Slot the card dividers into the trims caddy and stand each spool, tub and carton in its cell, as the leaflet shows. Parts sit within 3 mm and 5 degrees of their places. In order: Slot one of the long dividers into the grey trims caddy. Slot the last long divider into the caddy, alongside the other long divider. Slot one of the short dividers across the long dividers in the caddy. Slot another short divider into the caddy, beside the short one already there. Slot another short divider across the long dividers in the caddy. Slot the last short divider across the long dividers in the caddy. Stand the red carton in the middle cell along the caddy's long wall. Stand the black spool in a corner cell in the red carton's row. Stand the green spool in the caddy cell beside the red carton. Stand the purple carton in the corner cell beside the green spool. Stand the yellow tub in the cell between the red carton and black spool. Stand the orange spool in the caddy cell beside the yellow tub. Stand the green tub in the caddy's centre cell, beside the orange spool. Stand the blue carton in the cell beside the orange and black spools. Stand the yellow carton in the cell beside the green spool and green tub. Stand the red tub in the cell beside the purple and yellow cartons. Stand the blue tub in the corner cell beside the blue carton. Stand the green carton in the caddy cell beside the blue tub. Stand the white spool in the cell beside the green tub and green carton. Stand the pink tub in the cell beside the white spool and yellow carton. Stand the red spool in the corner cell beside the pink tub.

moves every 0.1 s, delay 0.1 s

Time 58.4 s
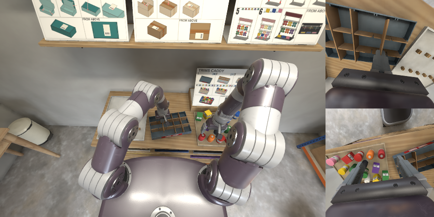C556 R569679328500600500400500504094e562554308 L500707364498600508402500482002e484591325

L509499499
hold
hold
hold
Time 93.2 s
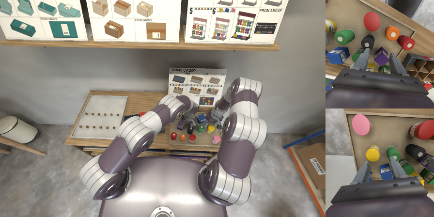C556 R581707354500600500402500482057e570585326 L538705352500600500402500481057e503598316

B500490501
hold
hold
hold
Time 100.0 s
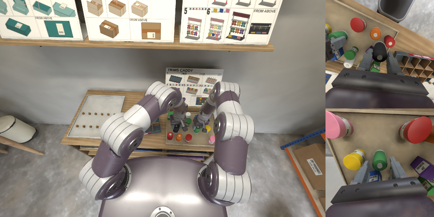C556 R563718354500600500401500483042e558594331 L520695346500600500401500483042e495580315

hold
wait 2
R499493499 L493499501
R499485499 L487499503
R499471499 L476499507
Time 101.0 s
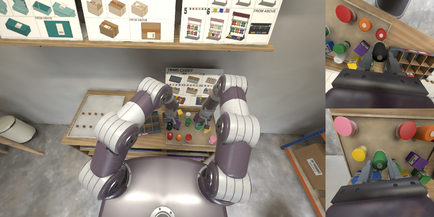C556 R563702354500600501401501483041e557577326 L504695352500600500401500483042e483578321

R481485506 L447499518
R468494511 L447500518500499500500
R456497515 L447499518
R448498517 L447499518
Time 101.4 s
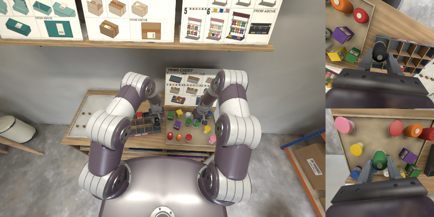C556 R553696357501600500401501483041e548575327 L482695360501600500402501482042e469578326

R445498518 L448499518
R443499518 L453499516
R443499518 L461499513
R444499519 L472499510
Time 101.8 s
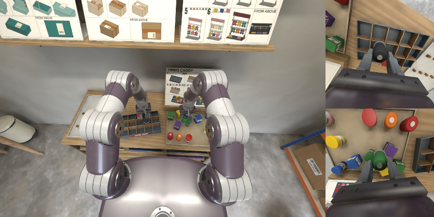C556 R531696365502600500401502483041e533579328 L462695367501600500402501482042e457579329

R445499519 L482499506
R449499517 L492499502
R456498515
R468498510
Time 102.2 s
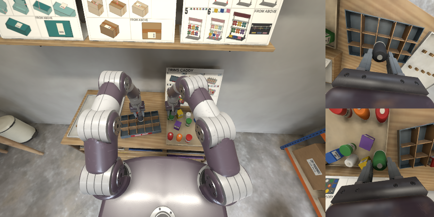C556 R510696373502600500401502483041e521586328 L455695369500600500402500482042e454580330

R480499506
R491499503
hold
hold
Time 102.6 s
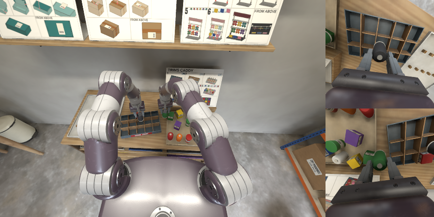C556 R502696376501600500401501483041e519589328 L455695369500600500402500482042e454580330

hold
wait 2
R502499499 L502498499
R503499499
hold
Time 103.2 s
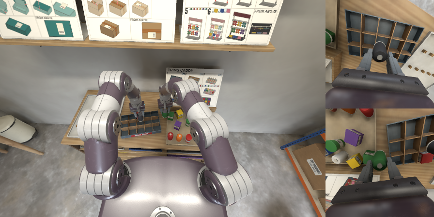C556 R502696376501600500401501483041e519589329 L456695370500600500402500482042e454580330

L501499499
hold
B500501500
B502508500
B504522500
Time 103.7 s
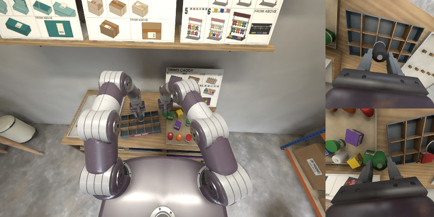C556 R502696376501600500401501483041e518589329 L456695370500600500402500482042e453580330

B507538500
B510549499
B511555499
B511555500
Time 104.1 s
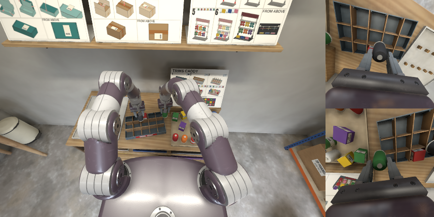C556 R501696376501600500401501483041e516589329 L454695370500600500402500482042e452580331

B510549500
R504498497 B507537500
B504523500
hold
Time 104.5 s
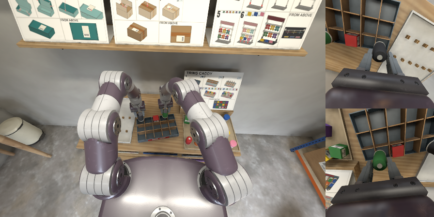C556 R504696375502600500401501483041e521588328 L457695369501600500402501482042e457580329

hold
hold
hold
hold
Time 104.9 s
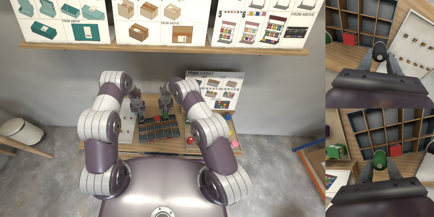C556 R502696376501600500401501483041e518589329 L456695370500600500402500482042e453580330

hold
hold
hold
hold
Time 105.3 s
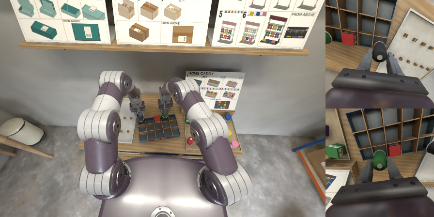C556 R503696376501600500401501483041e519589328 L456695370500600500402500482042e455580330

hold
hold
hold
hold
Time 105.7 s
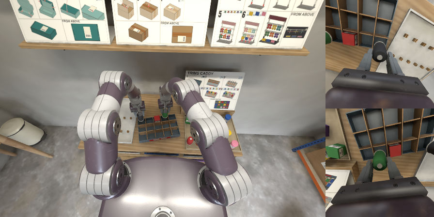C556 R502696376501600500401501483041e519589329 L456695370500600500402500482042e454580330

hold
hold
hold
R500502500 L500502500
R499506501 L500505500500500501500
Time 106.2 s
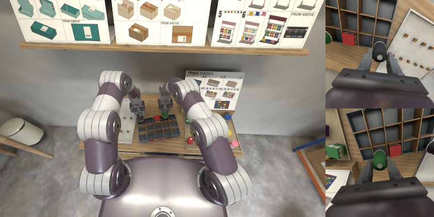C556 R502696376501600500401501483041e519589329 L456695370500600500402500482042e454580330

R499512501 L500510500
R500516500 L500515500
R501522500501500501500 L500521500
R501527499 L500526498
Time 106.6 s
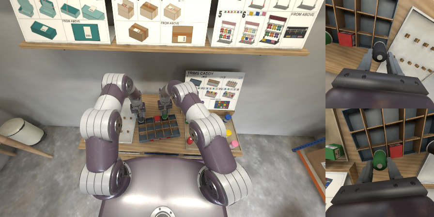C556 R502703377501600500401501483041e518595330 L456702370499600499402499482042e455586332

R501528499 L501527498501500500500
R500525499 L501525499
R500518499 L501518499
R500511498 L500511499
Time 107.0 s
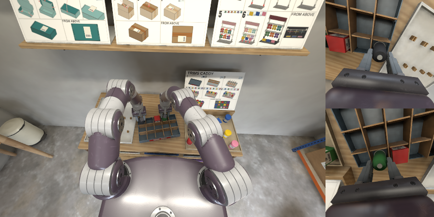C556 R502714376500600500401500483041e518605331 L456713370499600500402499482042e455595334

R501504498 L500504498
hold
hold
L501499499
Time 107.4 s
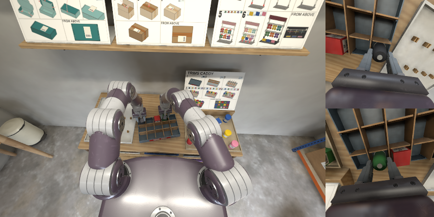C556 R502715376500600501401500483041e518606331 L456714370499600500402499482042e455596335

hold
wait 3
R500502499 L501502499
R500505499 L501506499
R501506499 L500507499
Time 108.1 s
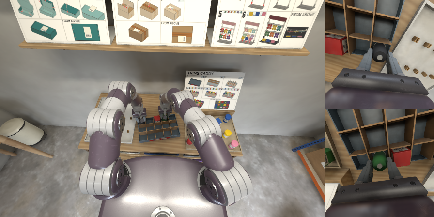C556 R502717376500600501401500483041e518608331 L456716370499600500402499482042e455598335

R501505499 L500504499
L500502499
R500501499500500500510 L501501499500500500510
R500500499500500500506 L501501499500500500506
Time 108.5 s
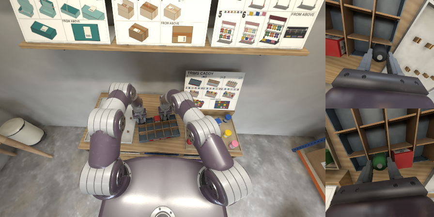C556 R502718376500600501401500483047e518609331 L456717370499600500402499482052e455599335

hold
hold
R501499499
hold
hold
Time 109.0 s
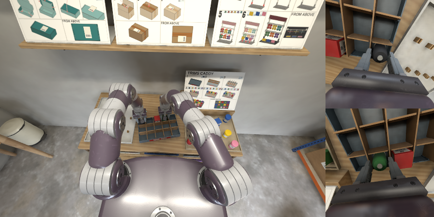C556 R502719376500600501401501483047e518609331 L456717370499600500402499482048e455599335

hold
R500493499 L500494499
R501486499 L500488499
R501477498 L500479498
R504472497500501500511 L501474498
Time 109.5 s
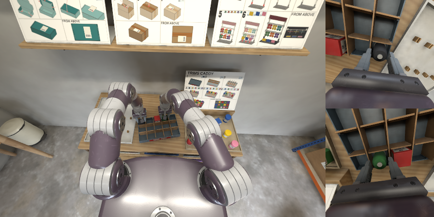C556 R502715376500600501401500483047e518604331 L456714370499600500402500482048e455595334

R511477494500503500500 L501476499
R521486491500506500500 L501484499
R534494487499510500500 L500492499
R544498483499513500500
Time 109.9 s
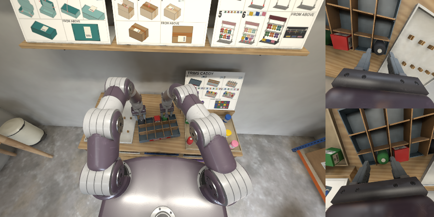C556 R508707374500600501401500489058e523594331 L456706370500600500402500482048e455589333

R550500480499515499500
R553499478500516499500
R554498477500516500500
R554499477500516500500
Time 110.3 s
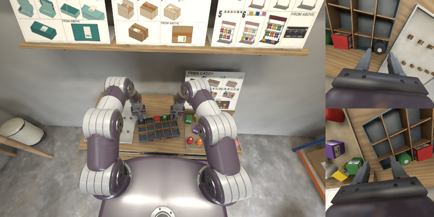C556 R529707366500600501401500511058e536587330 L455706370500600500402500482048e454589333

R554499478499516499500
R553500479499516499500
R549499481500515499500
R542499483500513499500
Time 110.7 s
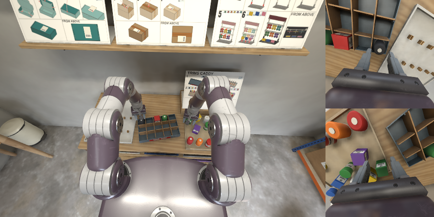C556 R550707357500600500406500533058e550584329 L455706370499600500402499482048e454589333

R530499487499509500500
R519499491499505500500
R509499496500502499500 L500499499
hold
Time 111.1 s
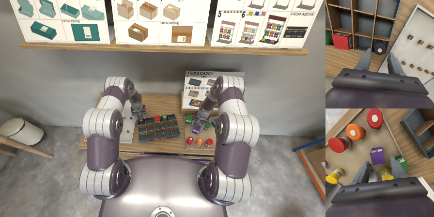C556 R561706353500600500410500544058e557583328 L455706370499600500402499482048e454589333

hold
hold
hold
L499499499
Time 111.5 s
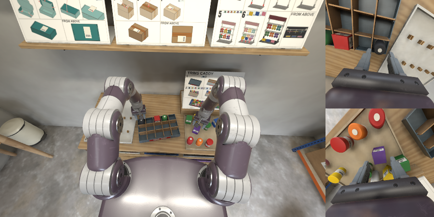C556 R562707353500600500410500544058e557583328 L455706370499600500402499482048e454589333

R499500499
hold
hold
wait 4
R500505500
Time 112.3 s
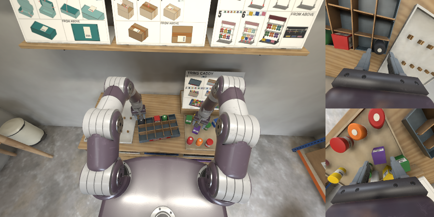C556 R561707353500600500410500544058e557583328 L455706370499600500402499482048e454589333

R500512500
R501518499500501500500
R501522499
R501520499
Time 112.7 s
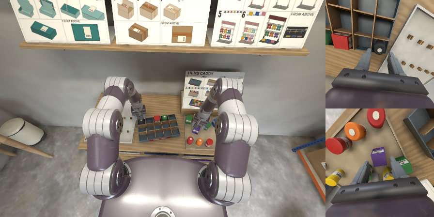C556 R562713353500600500411500545058e557590330 L455706370499600500402499482048e454589333

R501515499
R500507499
hold
hold
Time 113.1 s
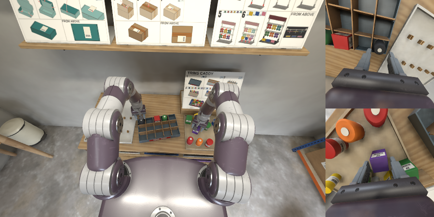C556 R562718353500600500411500545058e557594330 L455706370499600500402499482048e454589333

R500499499500500500473
hold
hold
hold
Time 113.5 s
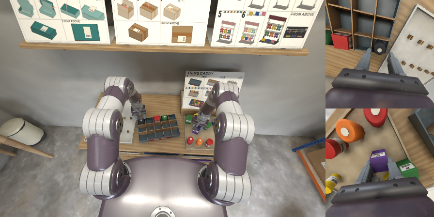C556 R562718353500600500411500545043e557594330 L455706370499600500402499482048e454589333

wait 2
R500494499
R500487499
R499474499
R499464499
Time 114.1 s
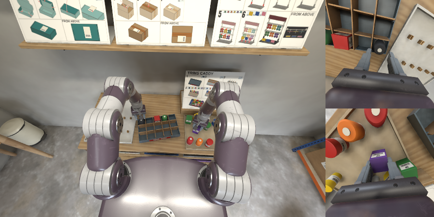C556 R562715353500600500411500545043e557589329 L455706370499600500402499482048e454589333

R499459498
R498461499500499500500
R493472503500497500500
R485482509499494500500
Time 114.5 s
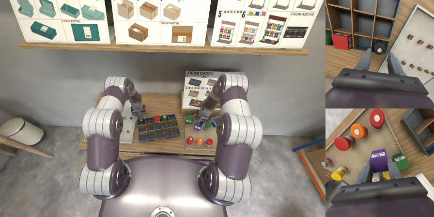C556 R562701353500600500410500544043e556578326 L455706370499600500402499482048e454589333

R472491516499489500500
R461497521500485500500
R454499525501482501500
R452498526500481501500
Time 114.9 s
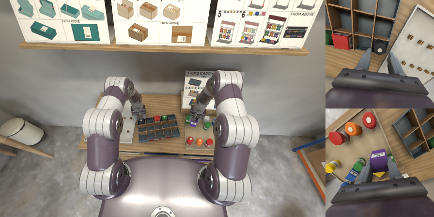C556 R549696360501600500404501528043e545578327 L455706370499600500402499482048e454589333

R451497527500480501500
R452498526501481501500
R454499526501482501500
R457499524501483501500
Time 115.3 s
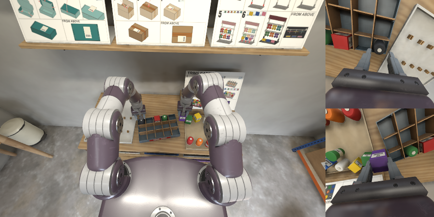C556 R529696372501600499400501501043e533584330 L455706370499600500402499482048e454589333

R467498518501487501500
R479498511501491501500
R490499505
hold
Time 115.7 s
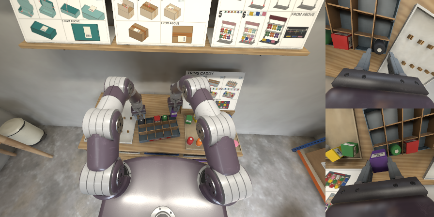C556 R517696379500600500401500483043e528589331 L455706370499600500402499482048e455589333

hold
hold
hold
hold
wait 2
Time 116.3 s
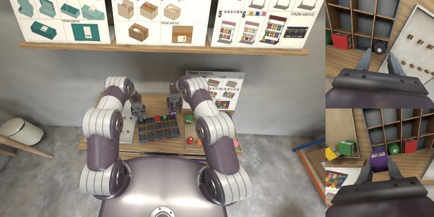C556 R517696379500600500401500483043e528589331 L455706370499600500402499482048e454589333

hold
R501502499
R501506499
R500512499501500500500
R500517499
R500524499
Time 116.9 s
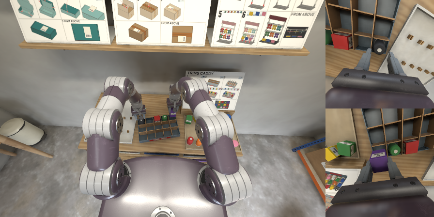C556 R517700379500600500401500483043e527593332 L455706370499600500402499482048e454589333

R501529499
R501530500
R501527499
R500519499
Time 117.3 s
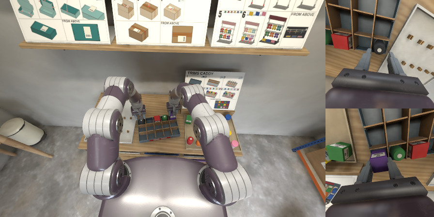C556 R517712379500600500401500483043e527604333 L455706370499600500402499482048e454589333

R500512499
R500507499
R500505499
R500502500
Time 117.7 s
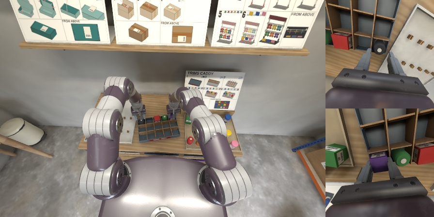C556 R517718379500600501401500483043e527608333 L455706370499600500402499482048e454589333

R501501499500500500510
R501500499500500500506
hold
R500499499
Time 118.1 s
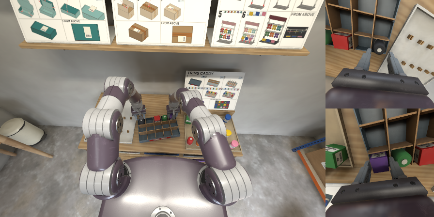C556 R517719379500600500401500483049e527609334 L455706370499600500402499482048e454589333

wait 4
R501499498
hold
hold
hold
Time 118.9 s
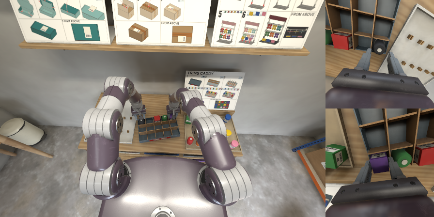C556 R517719379500600501401500483049e527608333 L455706370499600500402499482048e454589333

R500493499 L505499497500501500507
R501487499 L512499494
R501478498 L523498490500502500500
R503473497500500500511 L533498486500503500500
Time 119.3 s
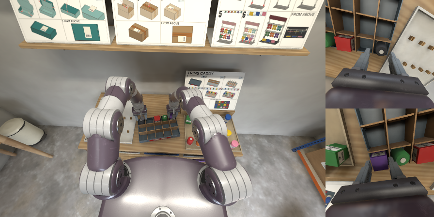C556 R517714379500600501401500483049e527604333 L460706368499600500401499484055e458588332

R510476495 L542499483500504500500
R519485493 L549499481500505500500
R531493489 L552499480500505500500
R541498485 L552499479500505499500
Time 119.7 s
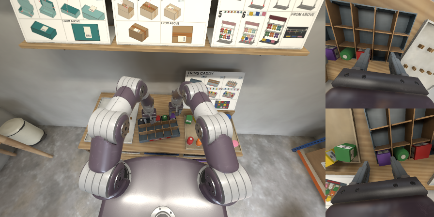C556 R524707376500600501401500483060e532595333 L480706361499600500400499490055e471587329

R548499483 L552499479500505499500
R551499481 L552499479500505499500
R552499480 L551499480500505499500
R553499481 L551499480500505499500
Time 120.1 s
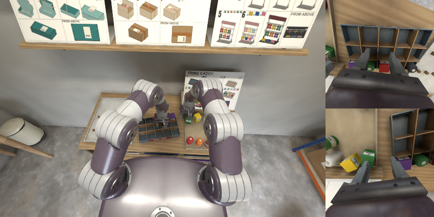C556 R545707369499600501401499483060e545590332 L501706353499600500400499498055e485587323

R553499481 L551499480499504499500
R553499481 L551499480499504499500
R552498481 L551499480500505499500
R552499480 L551499480500505499500
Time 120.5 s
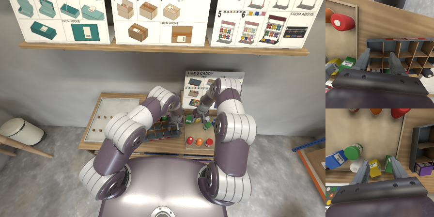C556 R566707362499600501401499483060e560587329 L522706345499600500400499504055e498589316

R552499480 L551499480500505499500
R552499481 L551499480500505499500
R552499481 L551499480500505499500
R552498482 L550499481500505499500
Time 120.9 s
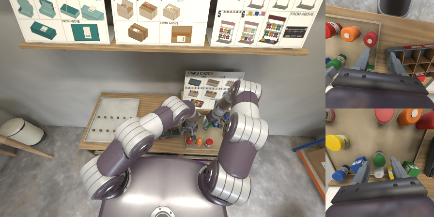C556 R588707354499600501401499483060e575587324 L544706337499600500401499511055e509595308

R552498482 L545499482500504499500
R551498481 L538499485500503499500
R546499483 L527499489500503499500
R539499485 L516499493
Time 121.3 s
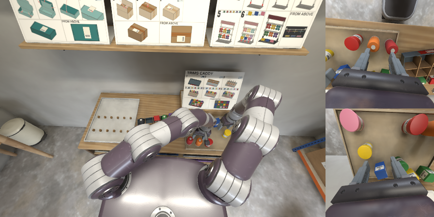C556 R606707347499600501401499483060e585588319 L559705331499600500401499516055e515601303

R528498490500500498500 L507499496
R516498493
R507499497
hold
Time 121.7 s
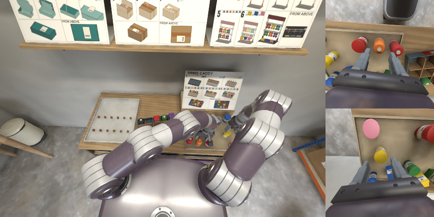C556 R617707343500600500401500483060e592589315 L562705330500600500401500517055e516603302

hold
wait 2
R499498499
R498498500 L498499500
hold
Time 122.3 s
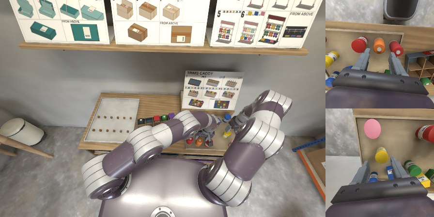C556 R617707344500600500401500483060e592590315 L562705330500600500401500517055e516603302

hold
hold
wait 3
R497505499 L499505498
R495512498 L499512498
